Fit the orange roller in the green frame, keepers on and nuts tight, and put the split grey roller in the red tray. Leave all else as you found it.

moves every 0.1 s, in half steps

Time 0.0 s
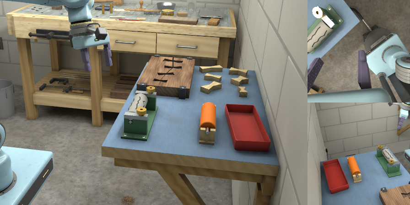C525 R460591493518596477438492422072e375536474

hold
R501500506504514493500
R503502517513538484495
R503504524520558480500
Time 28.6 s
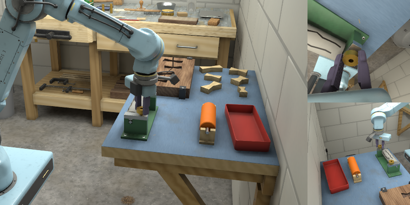C525 R498623494500600500560500420027e421546498

R506498509501392498500
R505498511501394498500
R503498509501396498500
R501498510501396498500
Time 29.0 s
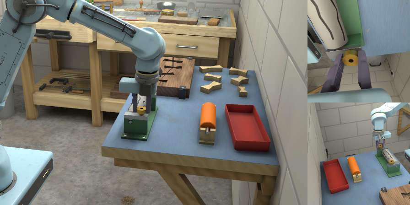C525 R499623497499600500600501498027e422546495

R500498512501392498500
R496498509501394498500
R496498509501392498500
R496498507502394497500
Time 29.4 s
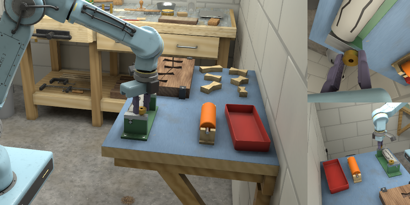C525 R498623499499600499577501563027e421545492

R494498506502394497500
R492498504501394498500
R492498502501394498500
R493498500502394497500
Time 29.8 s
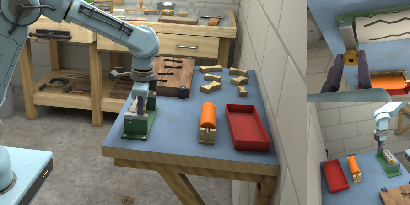C525 R495623500499600499499501600027e420544489

R492498497504396498500
R493498496504398498500
R494498494503398499500
R496498495501396498500
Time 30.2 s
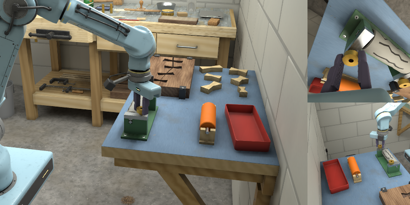C525 R493623499500600499429500571027e418544486

R497498493503398499500
R498498492503398499500
R501498491503396499500
R503498492503398499500
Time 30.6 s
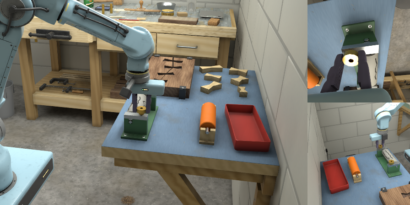C525 R492623496500600499400500501027e417543482

R504498493503400499500
R505498492503396499500
R507498493503396499500
R508498496503398499500
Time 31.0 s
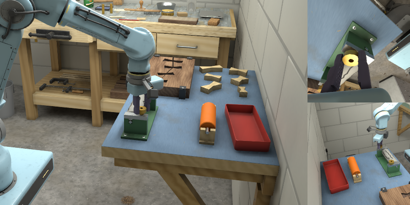C525 R493623494500600499427499431027e418544478

R508498496503408499500
R506498499503444499500
hold
hold
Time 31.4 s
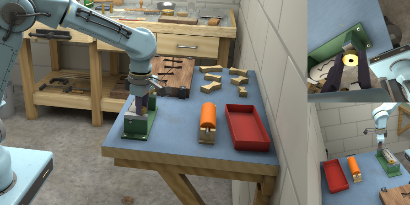C525 R494623493500600499454499411027e419545476

R499498502503500499511
hold
hold
R501500503502500501500
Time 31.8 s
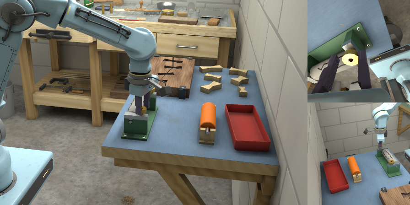C525 R494623493500600500455500411038e419544476

hold
R497500501500510500500
R494500498500524500500
R491500499500550500500
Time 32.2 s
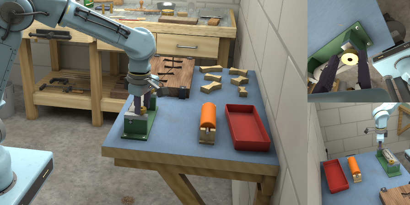C525 R493623493500600500443500418038e419544476

R491500503500578500500
R489500510500594500500
R491500513500598500500
R495500516500600500500
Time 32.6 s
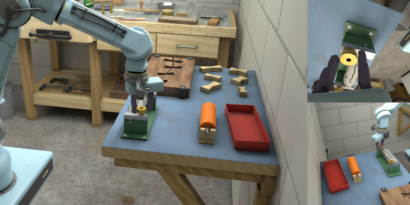C525 R491623495500600500403500474038e416543480

R499500516499600502500
R500500514501598503500
R503500514500598500500
R506500513500600500500
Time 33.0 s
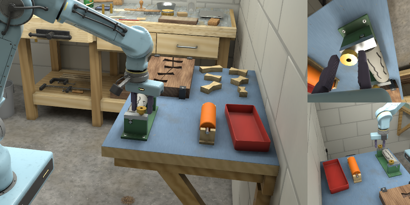C525 R492623499500600500412500547038e416543484

R510500514499598502500
R511502512499596502500
R512500510500598500500
R514500504500602500500
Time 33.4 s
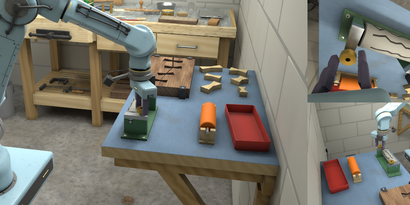C525 R494623501500600500468500595038e418544487

R515500503499602502500
R516500501499604502500
R517500497500602500500
R516502494502606501500
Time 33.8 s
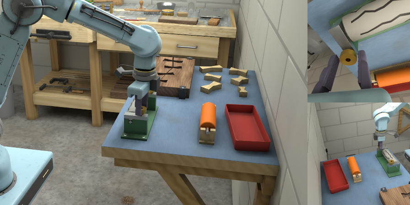C525 R498623500500600500545500589038e421545490

R513500492502608501500
R512500489499608502500
R510500485499606502500
R507502483499608502500
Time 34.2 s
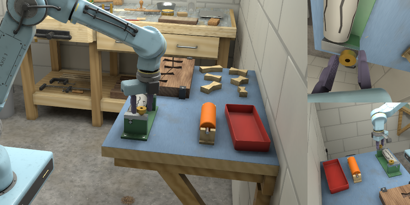C525 R500623498500600500596500528038e423546493

R502500482500608500500
R500500486500608500500
R495500485502610501500
R493500486501608503500
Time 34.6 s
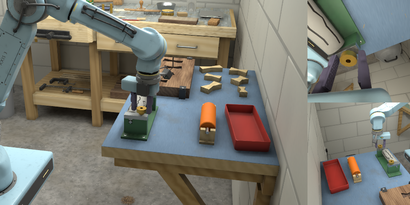C525 R500623494500600500586500448038e422546496

R490500486499606502500
R486502488499610502500
R487500494500588500494
R492500502500542500500
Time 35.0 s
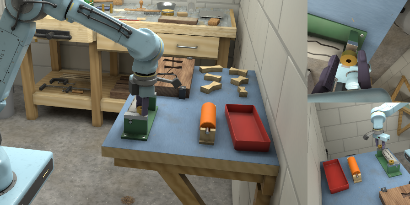C525 R497623493500600500533500405036e420546499

R496500507500512500462
hold
hold
hold
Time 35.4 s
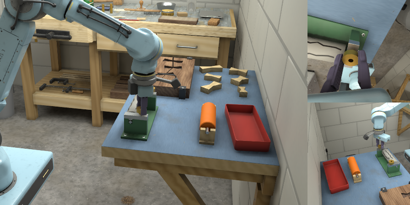C525 R497623493500600500530500405027e420545500

hold
hold
R505498503500454500500
R510498507501410498500
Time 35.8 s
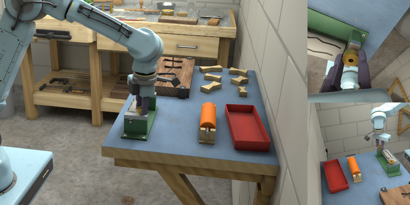C525 R497623494500600500552500415027e420545499

R509498508501396498500
R508498510501392498500
R507498512501390498500
R504498512501390498500
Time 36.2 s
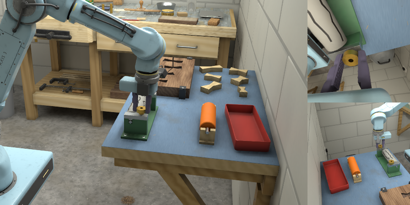C525 R499623496499600499598501479027e422546496

R501498513501392498500
R500498512502388497500
R498498511502390497500
R495498511501390498500
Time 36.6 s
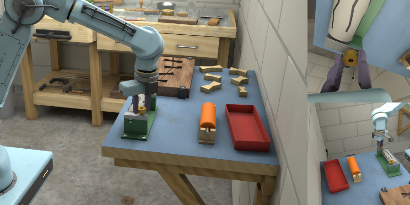C525 R498623499499600499581501558027e422545493

R493498507501390498500
R491498506501394498500
R491498503502394497500
R492498502504396498500
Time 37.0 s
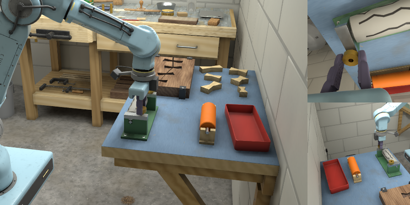C525 R496623500500600499514501599027e420545490

R491498499503396499500
R492498497501394498500
R493498496501398498500
R494498494503398499500
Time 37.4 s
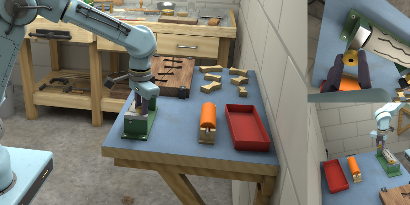C525 R493623499499600499441500581027e418544487

R496498492503398499500
R497498491503398499500
R498498492503398499500
R501498491503398499500
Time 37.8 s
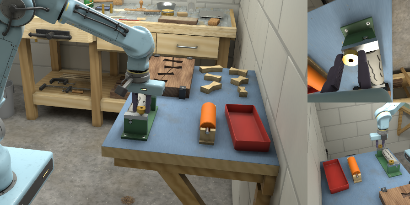C525 R492623497500600499401500517027e417543483

R501498491503400499500
R504498491503398499500
R505498492503400499500
R507498493503400499500
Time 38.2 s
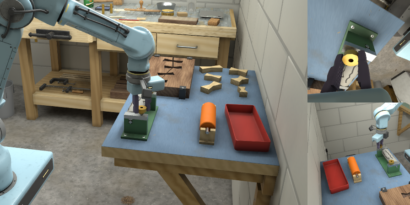C525 R493623495500600500417500445027e418544479

R509500494501400498500
R508498496501424498500
R503496499502466501500
R500492500
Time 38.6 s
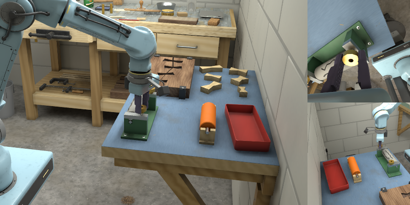C525 R494622494500600500448500415027e419544477

R500490500
R500492500
hold
hold
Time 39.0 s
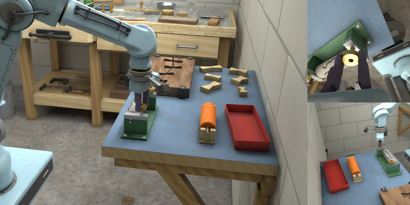C525 R494621494500600500448500415027e418544477

R514496497
R532492495
R563498491
R584510488
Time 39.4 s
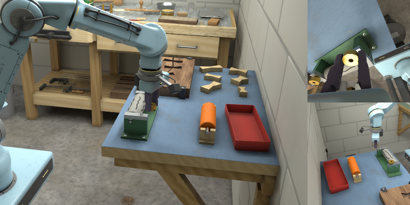C525 R504620492499600500448500415027e425547475

R588536486
R573554488
R548570493
R529578495
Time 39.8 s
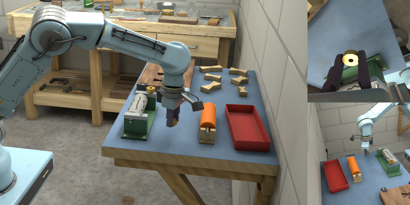C525 R518633490499600500448499415027e441558473

R511562498
R503544499
R500522500
R500510500
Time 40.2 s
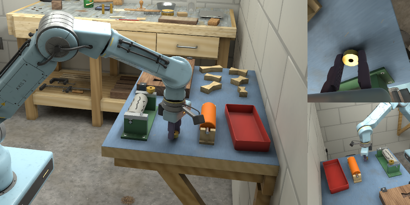C525 R518642490499600500448500415027e444561472

hold
hold
hold
R500500500501500498511
hold
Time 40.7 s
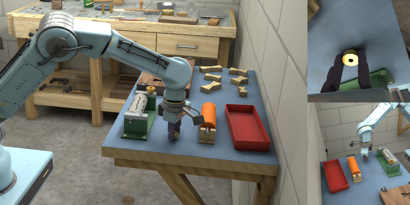C525 R519642490500600500448500415030e444561472

hold
hold
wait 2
R498492496
R496484492
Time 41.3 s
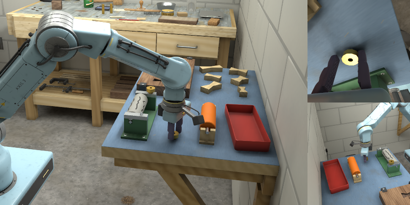C525 R518641490500600500448500415038e444561472

R496472495
R499464502500506500500
R497468512499528502500
R494474524499554502500
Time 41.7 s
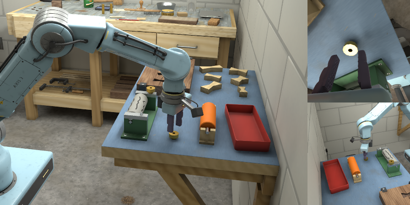C525 R518635490500600500440500420038e442558473

R493474536500578500500
R491470542500594500500
R489470546499600502500
R489468546499600502500
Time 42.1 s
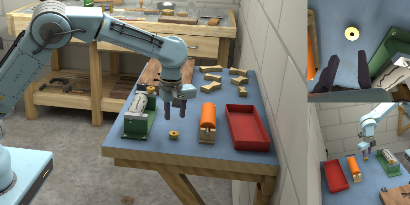C525 R516629497500600500407500464038e439555482

R489468546499600502500
R489468546500600500500
R490470544500598500500
R490472544501600503500
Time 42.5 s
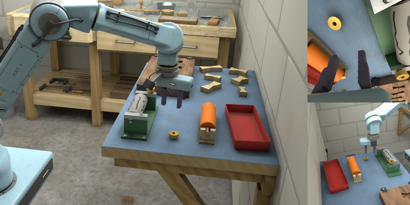C525 R514621508501600500412500548038e435553490

R490476544501598503500
R490480544499600502500
R490486544499596502500
R491492542499596502500
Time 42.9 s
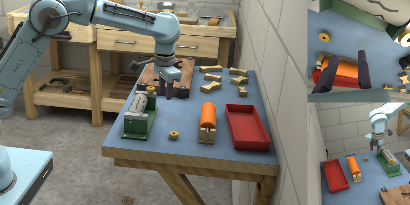C525 R512617517500600500459500591038e433552498

R491494542499594502500
R490494544499594502500
R490494544500596500500
R490496544500598500500
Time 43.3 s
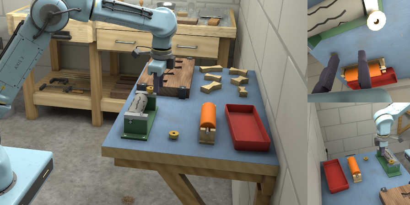C525 R510615528500600500538500593038e432553505

R490496541501596503500
R491496542501596503500
R491498539499590502500
R492502533500576500500
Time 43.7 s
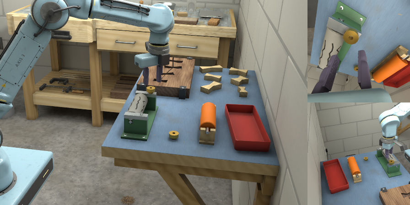C525 R508615536500600500589500546038e430554513

R496506521500550500500
R498506511500524500500
hold
hold
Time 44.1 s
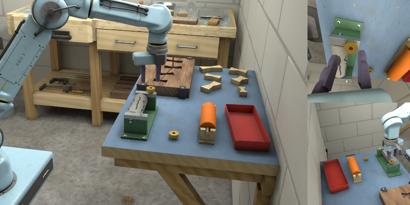C525 R507615540500600500597500523038e429554516

R500502500
R501512498
R501524498
R503534499
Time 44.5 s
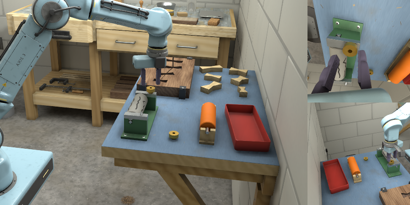C525 R507619539500600500597500523038e430555516

R503536499
R501528498
R498516499500502500494
R496506499
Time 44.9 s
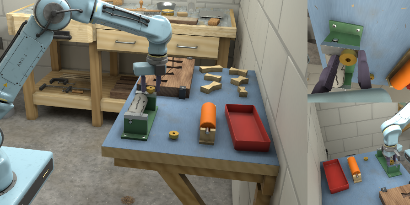C525 R507624539500600500597500523038e431555516

R494502498
R494500498
hold
hold
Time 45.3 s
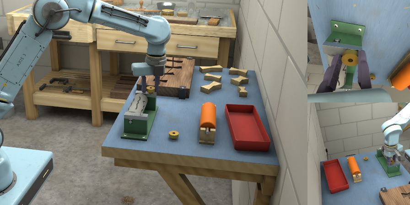C525 R506625539500600500597500523032e430555516

R500498500500498500468
hold
R500500500500500500500
hold
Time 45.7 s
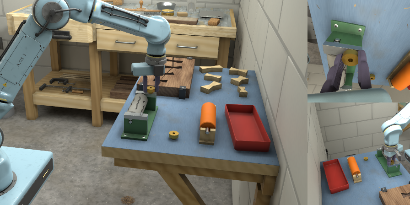C525 R506624539500600500597500523027e430555516

hold
hold
R498500506500454500500
R496498509500408500500
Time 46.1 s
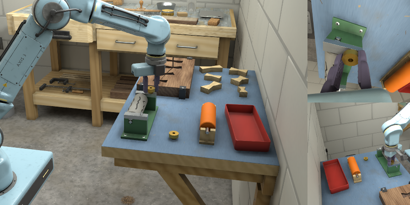C525 R506624540500600500593500536027e430555515

R493498510501390498500
R490498508501392498500
R488498507501390498500
R488498504501390498500
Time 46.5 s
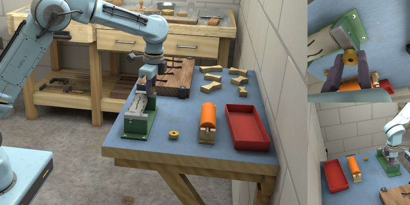C525 R504624542499600499526501596027e431554511

R487498501503392499500
R488498497503392499500
R487498494503392499500
R488498492503392499500
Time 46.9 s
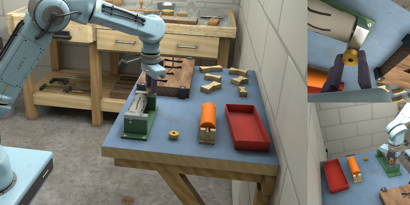C525 R502624542500600499456501590027e431553506

R490498489503392499500
R493498488503394499500
R494498487503394499500
R497498486503396499500
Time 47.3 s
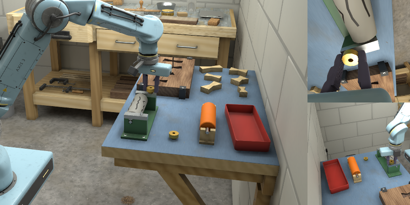C525 R500624539500600499402500521027e431552501

R500498486503396499500
R503498485503394499500
R504498486503398499500
R508498488503398499500
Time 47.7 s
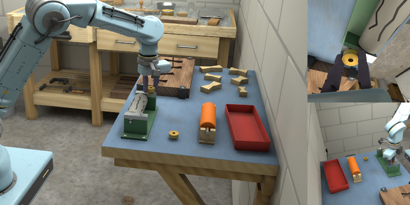C525 R500624537500600500417500444027e433552495

R509498489503396499500
R511498490503396499500
R512498493503398499500
R511496495503422499500
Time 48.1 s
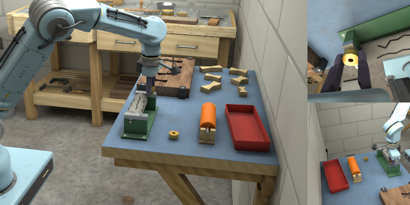C525 R502624535500600499479499402027e437554490

R507498497503462499500
R503498499503492499500
R501498498
hold
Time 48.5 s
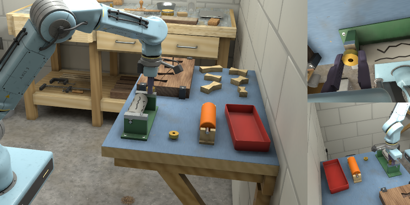C525 R502624535500600499489499401027e438555490

R501498498503502499511
hold
hold
hold
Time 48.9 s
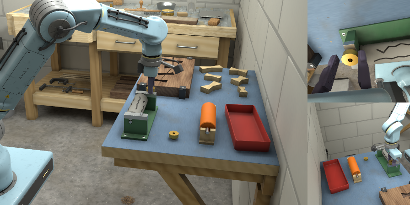C525 R503624535500600500488500401038e437554489

R498500499500510500500
R496500495500524500500
R492500495499548502500
R488500500499578502500
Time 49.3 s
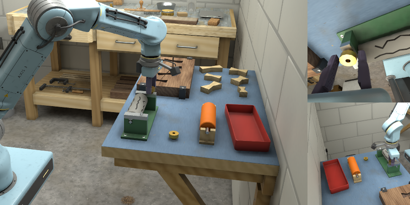C525 R502624534500600500469500405038e436553490

R487500508500598500500
R488500511500602500500
R490500512499602502500
R493500514499606502500
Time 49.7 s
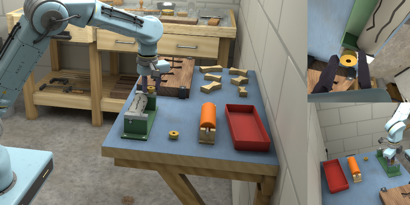C525 R499624537499600500408499462038e432551494

R495500516500604500500
R499500516500602500500
R502500516499604502500
R505500515499602502500
